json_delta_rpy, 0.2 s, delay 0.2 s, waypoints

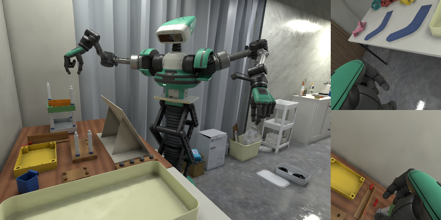R 517 -360 416, 1 0 -100, 86 -52 0, 17, tips 15 25 124, 15 69 125, 6 44 75, -10 40 66, -21 39 60. L 341 534 269, 0 -1 -100, -91 -40 1, 11, tips 15 -28 124, 16 -65 125, 6 -43 74, -10 -41 66, -21 -39 60. Base. Camera 1141 546 479, -85 -46 -25, -49 87 4

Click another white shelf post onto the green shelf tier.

{"right": {"position": {"x": 11.1, "y": 14.6, "z": -22.7}, "rotation": {"roll": 0.5, "pitch": -0.1, "yaw": 0.0}, "grip": 0.17, "thumb": {"thumb_x": 0.1, "thumb_y": 0.0, "thumb_z": 0.0}, "index": {"index_x": -0.1, "index_y": -0.3, "index_z": -0.6}, "middle": {"middle_x": 0.1, "middle_y": 0.0, "middle_z": 0.3}, "ring": {"ring_x": -0.1, "ring_y": 0.0, "ring_z": 0.1}, "little": {"little_x": 0.4, "little_y": 0.0, "little_z": 0.3}}, "left": {"position": {"x": -0.1, "y": 0.3, "z": 1.3}, "rotation": {"roll": 0.1, "pitch": -0.2, "yaw": 0.0}, "grip": 0.13, "thumb": {"thumb_x": 0.1, "thumb_y": 0.3, "thumb_z": 0.9}, "index": {"index_x": -0.1, "index_y": 0.2, "index_z": -0.1}, "middle": {"middle_x": -0.1, "middle_y": -0.2, "middle_z": -0.3}, "ring": {"ring_x": 0.0, "ring_y": -0.1, "ring_z": 0.0}, "little": {"little_x": 0.3, "little_y": 0.1, "little_z": 0.0}}}
